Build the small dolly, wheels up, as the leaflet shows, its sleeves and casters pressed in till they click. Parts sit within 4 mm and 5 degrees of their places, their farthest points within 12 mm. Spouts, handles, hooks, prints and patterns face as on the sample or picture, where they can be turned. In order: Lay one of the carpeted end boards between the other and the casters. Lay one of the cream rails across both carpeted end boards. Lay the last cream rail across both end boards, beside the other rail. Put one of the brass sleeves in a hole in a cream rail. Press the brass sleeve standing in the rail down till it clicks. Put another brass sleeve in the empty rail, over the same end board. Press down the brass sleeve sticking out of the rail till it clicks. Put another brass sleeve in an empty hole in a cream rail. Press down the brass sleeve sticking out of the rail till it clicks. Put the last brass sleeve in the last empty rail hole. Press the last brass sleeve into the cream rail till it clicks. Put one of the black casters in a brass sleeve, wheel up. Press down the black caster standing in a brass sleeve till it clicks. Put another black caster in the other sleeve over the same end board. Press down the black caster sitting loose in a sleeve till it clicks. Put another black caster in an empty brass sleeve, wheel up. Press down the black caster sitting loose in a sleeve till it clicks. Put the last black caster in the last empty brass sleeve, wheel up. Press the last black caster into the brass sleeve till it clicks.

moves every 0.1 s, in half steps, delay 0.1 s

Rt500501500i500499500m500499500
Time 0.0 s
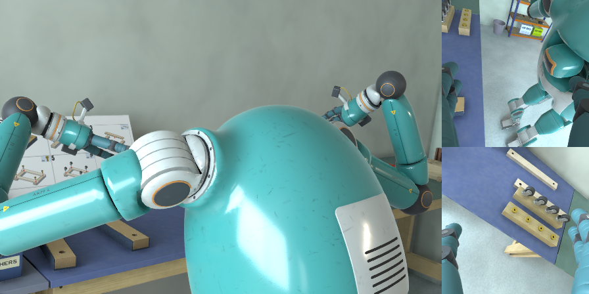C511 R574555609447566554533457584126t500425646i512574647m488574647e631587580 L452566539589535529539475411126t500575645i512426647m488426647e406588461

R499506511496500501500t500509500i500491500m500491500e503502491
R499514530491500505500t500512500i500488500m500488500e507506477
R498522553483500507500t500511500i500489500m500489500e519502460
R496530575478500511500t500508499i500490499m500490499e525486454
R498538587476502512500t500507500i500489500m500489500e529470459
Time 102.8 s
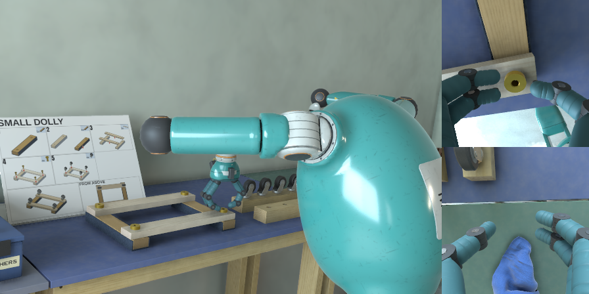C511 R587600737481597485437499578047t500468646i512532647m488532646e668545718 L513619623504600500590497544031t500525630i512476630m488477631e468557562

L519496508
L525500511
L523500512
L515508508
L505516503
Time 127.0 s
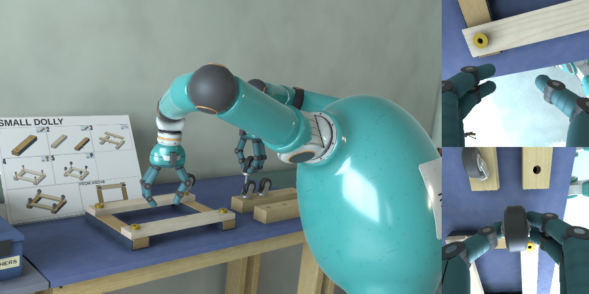C511 R528593647501600500563500422020t500481645i512519646m488519646e570544711 L473601573499600503591500541047t500533645i512469646m488469646e496522503

R442504418
R445510421
R457530438
R472548458
R487550479
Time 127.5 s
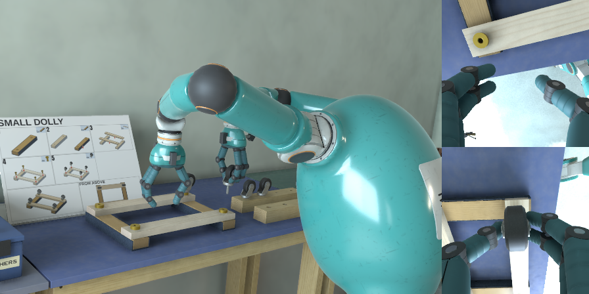C511 R514598628501600501563500422020t500481645i512519646m488519646e553545691 L473601573499600503591500541047t500533645i512469646m488469646e496522503

R496542493
R499524498
hold
hold
hold
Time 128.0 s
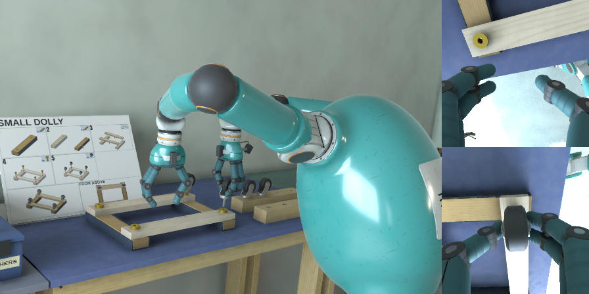C511 R513605626500600500563500422020t500481645i512519646m488519646e552550688 L473601573499600503591500541047t500533645i512469646m488469646e496522503

hold
R499502503
R499504503499500498500
R499506503499502496500
R500506500
R500508500499500498500
R500510500
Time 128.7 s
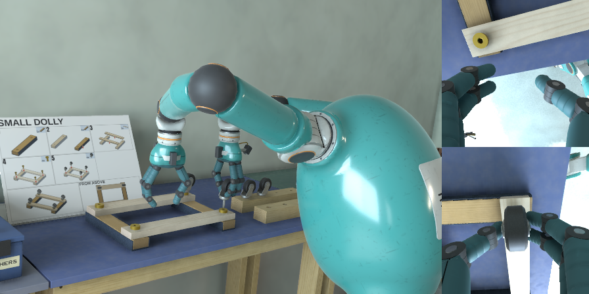C511 R513606626502600500562499422020t500481645i512519646m488519646e552551688 L473601573499600503591500541047t500533645i512469646m488469646e496522503

R500512500
R500512500
R500510500
R501510502
R501510502
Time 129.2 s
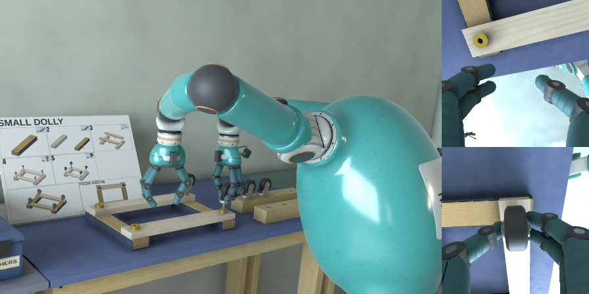C511 R513609626503600500563498422020t500481645i512519646m488519646e552553688 L473601573499600503591500541047t500533645i512469646m488469646e496522503

R500510500
R500510500
R500510500
R500510500
R500510500
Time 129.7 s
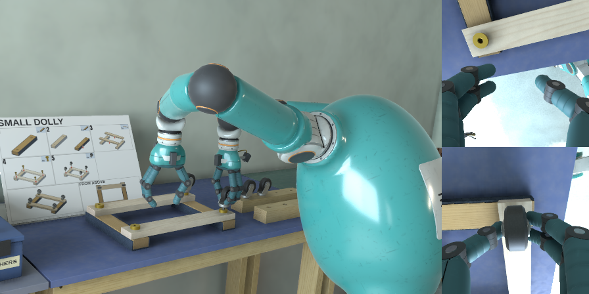C511 R513612626502600500563498422020t500481645i512519646m488519646e552554688 L473601573499600503591500541047t500533645i512469646m488469646e496522503

R500508500
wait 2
Rt500516494i500486495m500486495
Rt500505499i500495499m500495499
Rt500499500i500501500m500501500
Rt500498500i500502500m500502500
Rt500497500i500503500m500503500
Rt500496500i500504500m500504500
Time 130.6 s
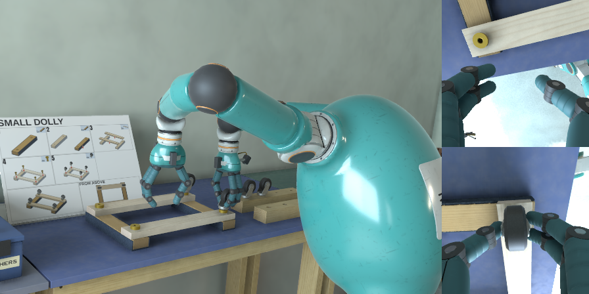C511 R513614626502600500563498422024t500479645i512520647m488520647e552555688 L473601573499600503591500541047t500533645i512469646m488469646e496522503

Rt500490500i500510500m500510500
Rm500508500
Ri500506500m500506500
hold
R500498500
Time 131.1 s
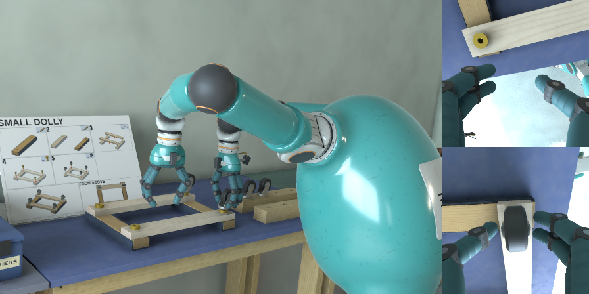C511 R513614626503600500563498422043t500469645i512530647m488529647e552555688 L473601573499600503591500541047t500533645i512469646m488469646e496522503

R500488500
R500478500501500502500
R500474500
R500474500501500502500
R500472500
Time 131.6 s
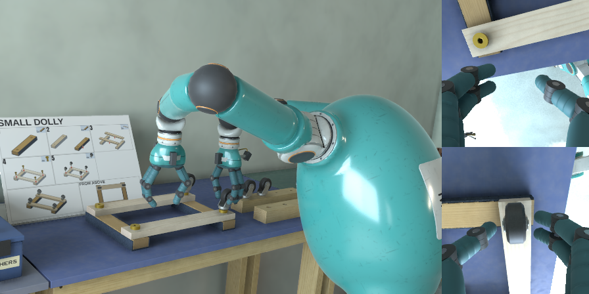C511 R513610626502600500563499422044t500469645i512530647m488530647e552553688 L473601573499600503591500541047t500533645i512469646m488469646e496522503

R500472500
R500474500501500502500
R500474500
R500474500
R499476503501500502500
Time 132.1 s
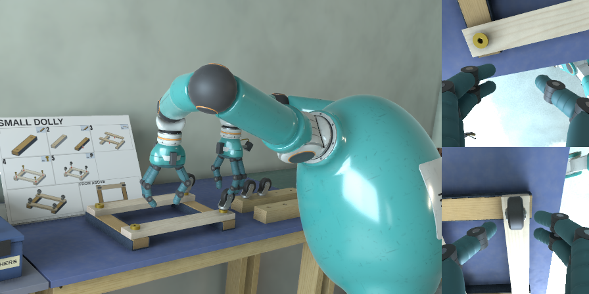C511 R513603626500600500563500422044t500469645i512530647m488530647e552549688 L473601573499600503591500541047t500533645i512469646m488469646e496522503

R494486514
R488496527
R485500532
R486502530
R491508518
